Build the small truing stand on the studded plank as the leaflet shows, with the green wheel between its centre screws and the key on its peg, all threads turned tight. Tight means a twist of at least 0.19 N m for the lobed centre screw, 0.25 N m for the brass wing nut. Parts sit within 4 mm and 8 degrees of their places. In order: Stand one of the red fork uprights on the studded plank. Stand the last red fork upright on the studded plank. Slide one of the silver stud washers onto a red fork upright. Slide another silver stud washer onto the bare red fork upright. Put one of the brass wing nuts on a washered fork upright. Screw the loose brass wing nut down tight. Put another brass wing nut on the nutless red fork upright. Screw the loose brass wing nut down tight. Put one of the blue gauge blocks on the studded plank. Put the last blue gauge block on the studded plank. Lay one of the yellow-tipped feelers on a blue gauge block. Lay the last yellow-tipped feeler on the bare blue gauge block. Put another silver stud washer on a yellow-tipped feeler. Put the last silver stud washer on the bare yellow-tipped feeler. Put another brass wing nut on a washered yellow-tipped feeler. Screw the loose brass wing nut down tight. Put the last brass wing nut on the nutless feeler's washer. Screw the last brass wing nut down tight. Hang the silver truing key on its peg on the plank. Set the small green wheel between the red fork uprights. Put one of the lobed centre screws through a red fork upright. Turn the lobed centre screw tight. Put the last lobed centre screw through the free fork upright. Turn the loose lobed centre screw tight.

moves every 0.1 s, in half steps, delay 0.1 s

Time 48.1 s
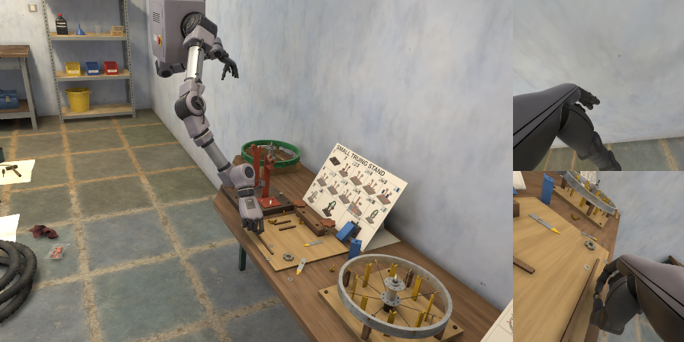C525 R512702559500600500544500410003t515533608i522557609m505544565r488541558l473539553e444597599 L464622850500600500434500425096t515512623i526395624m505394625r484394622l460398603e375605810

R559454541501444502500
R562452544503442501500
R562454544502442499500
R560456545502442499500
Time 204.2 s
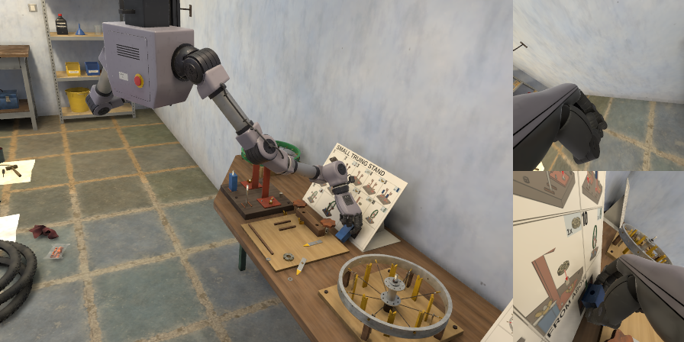C525 R602698568505600503547500412034t515522625i523571625m505570626r489540566l473537559e512624569 L392642757500600500473500404000t521456581i520453625m505456574r489460566l473462560e328625682

Rt500506499i500499500m500497499
Rt501516496i500495499m500492497r500501498l500501498
Rt502525493i499490498m500488496r500500497l500500497
R500496500t502526492i499488497m500487495r500500497
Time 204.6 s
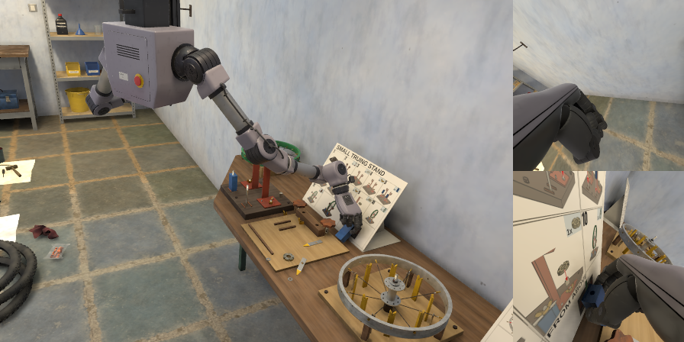C525 R602698568505600503547500412032t515523624i523570625m505570625r489540565l473538559e512624569 L392642757500600500473500404000t521456581i520453625m505456574r489460566l473462560e328625682

R501488497i499487497m500486495r500500497l500500498
R501478493r500500497l500500498
R501466488r500500497l500500498
R499460487r500501497l500500498
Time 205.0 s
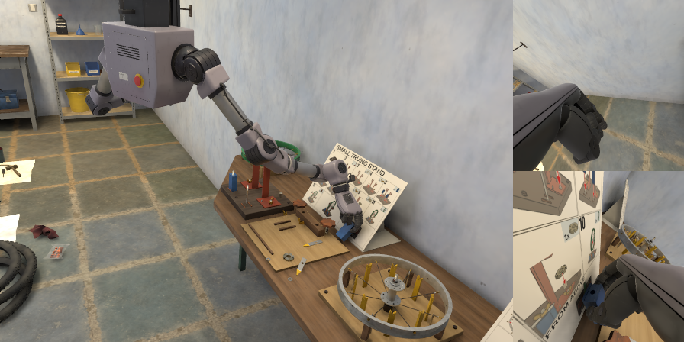C525 R602695567505600503547500412030t515524624i523570625m505569625r489540561l473538555e512624565 L392642757500600500473500404000t521456581i520453625m505456574r489460566l473462560e328625682

R500458485
R499468489r500501498l500501498
R499482494
Rr500501498l500501498
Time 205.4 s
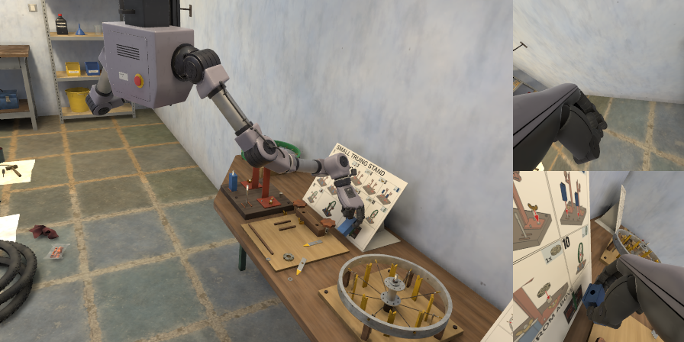C525 R602688565505600503547500412030t515524624i523570625m505569625r488541558l473538553e512622558 L392642757500600500473500404000t521456581i520453625m505456574r489460566l473462560e328624682

R500500500
hold
R497486503503498497500t503525492r500501499l500501499
R488464508505496491500
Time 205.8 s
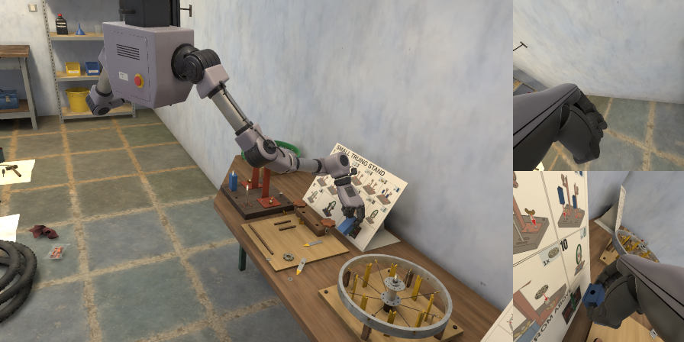C525 R602687565505600503548500412030t515524624i523570625m505569625r488542556l472539551e511621557 L392642757500600500473500404000t521456581i520453625m505456574r489460566l473462560e328625682

R472444515508492483500
R452436529511488480500
R430444545514486478500
R419464555516484477500
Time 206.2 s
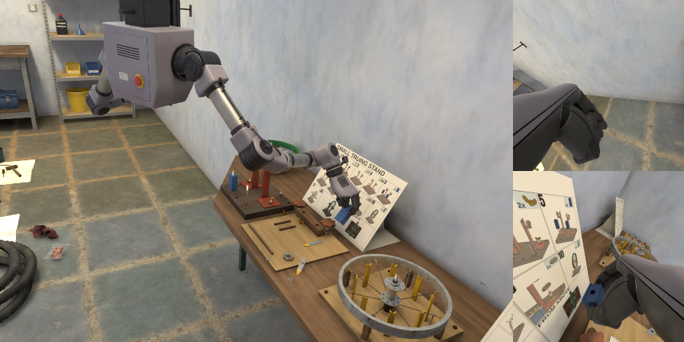C525 R596676569517598509553499415030t515524624i523570625m505569625r488543555l472540551e508618542 L392642757500600500473500404000t521456581i520453625m505456574r489460566l473462560e328624682

R414484561518484476500
R414500561517486479500
R417508558518488481500
R429510548515488484500
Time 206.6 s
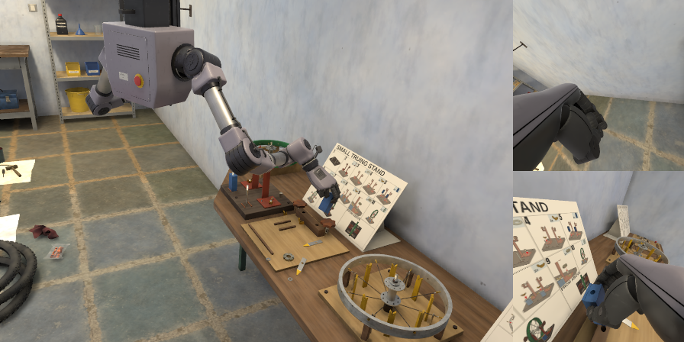C525 R577673583532592524562499421030t515524624i523570625m505569625r488543555l472540551e493618530 L391642757500600500473500404000t521456581i520453625m505456574r489460566l473462560e328625682

R453508532510492489500
R481504515506496493500
hold
hold
